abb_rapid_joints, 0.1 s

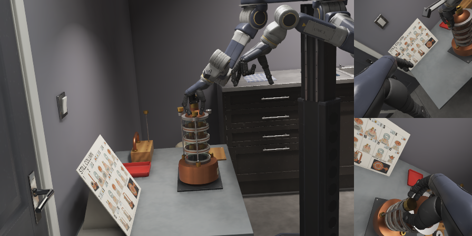R joints 10 39 -56 85 -6 -111 90, 514 -121 333, 0 0 -100, 59 -81 0, 32, tips 15 23 124, 24 70 126, 6 71 125, -10 40 64, -21 39 59. L joints 59 71 -67 92 85 -79 -23, 514 229 491, 0 0 -100, -64 77 0, 96, tips 15 12 123, 24 -106 124, 6 -106 125, -10 -41 66, -21 -39 60. Torso joints 809. Base. Camera 1533 1309 753, -53 -81 -24, -83 56 -8
T_ROB_R: MoveAbsJ [10.4,38.8,-55.9,84.9,-6.2,-110.5,89.8], vmax, fine, tool0;
T_ROB_R: g_MoveTo 32.4;
T_ROB_R: Set_thumb [14.9,23.2,124.2];
T_ROB_R: Set_index [24.2,70.3,125.6];
T_ROB_R: Set_middle [5.9,70.8,125.3];
T_ROB_R: Set_ring [-10.0,39.6,63.8];
T_ROB_R: Set_little [-21.1,39.0,58.7];
T_ROB_L: MoveAbsJ [58.8,71.1,-66.6,92.2,85.3,-78.8,-23.2], vmax, fine, tool0;
T_ROB_L: g_MoveTo 96.0;
T_ROB_L: Set_thumb [15.4,12.2,123.1];
T_ROB_L: Set_index [23.9,-106.4,124.1];
T_ROB_L: Set_middle [5.9,-105.9,125.4];
T_ROB_L: Set_ring [-10.3,-40.6,65.9];
T_ROB_L: Set_little [-21.2,-38.9,59.7];
Set_torso [809.0];
Set_base [0.0,0.0,0.0];

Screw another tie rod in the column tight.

T_ROB_R: MoveAbsJ [12.6,38.0,-57.4,87.0,-6.2,-108.4,85.9], vmax, fine, tool0;
T_ROB_R: Set_thumb [14.2,23.2,124.4];
T_ROB_R: Set_index [24.3,70.3,125.8];
T_ROB_R: Set_middle [5.9,71.3,125.3];
T_ROB_R: Set_ring [-10.0,39.6,65.8];
T_ROB_R: Set_little [-20.7,39.2,59.3];
T_ROB_L: MoveAbsJ [58.8,71.1,-66.6,92.3,85.3,-78.8,-23.1], vmax, fine, tool0;
T_ROB_L: Set_thumb [15.4,12.1,122.4];
T_ROB_L: Set_index [23.9,-106.7,123.7];
T_ROB_L: Set_middle [5.9,-105.7,125.3];
T_ROB_L: Set_ring [-10.4,-40.6,65.3];
T_ROB_L: Set_little [-20.9,-39.2,59.6];
Set_base [-0.1,0.0,0.0];
